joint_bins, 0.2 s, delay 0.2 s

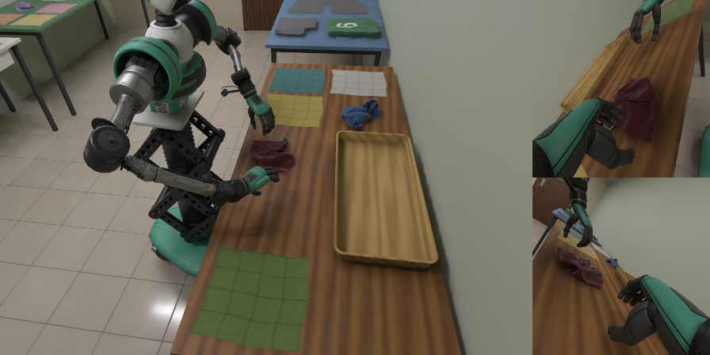R joints -18 81 -17 105 -10 35 61, 382 -264 851, 28 46 -85, 45 72 53, 49, tips 15 15 124, 21 79 126, 4 79 126, -13 80 122, -27 82 109. L joints 23 60 -61 140 17 -56 40, 308 73 849, 6 -4 -100, -78 63 -7, 53, tips 15 -13 124, 21 -81 125, 4 -81 125, -12 -81 121, -28 -84 109. Torso joints 294. Base. Camera 566 -1150 1680, -14 74 -66, 99 16 -3

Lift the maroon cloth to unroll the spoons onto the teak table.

128 128 128 128 128 128 128 130 128 128 128 128 128 128 128 128 128 128 128 128 128 128 128 127 124 125 123 126 130 125 148 128 129 128 128 128 128 128 128 128 128 128 128 128 128 128 128 128 128 128
